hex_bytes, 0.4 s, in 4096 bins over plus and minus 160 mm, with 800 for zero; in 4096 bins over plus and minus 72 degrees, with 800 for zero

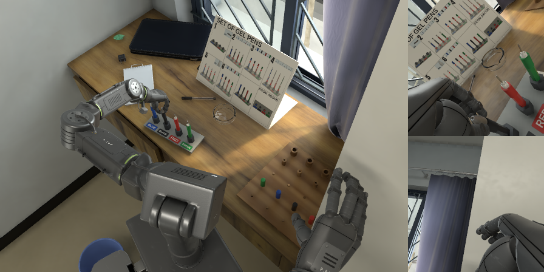R 123 525 247, 10 42 90, 57 -76 30, 81, tips 13 -10 103, 18 89 104, 3 90 105, -11 90 102, -24 88 86. L -256 1159 940, -1 100 0, -82 -1 -57, 7, tips 13 -29 105, 20 -48 106, 6 -49 105, -8 -34 52, -18 -33 47. Base. Camera 2165, -7 82 57, 100 8 0

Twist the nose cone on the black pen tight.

80180580B8008008000008008008008008008008008008008008008008008008007F67F47FD7FC7FEBB0F3D80082F81580A7E180D800800800800800800800800800800800800
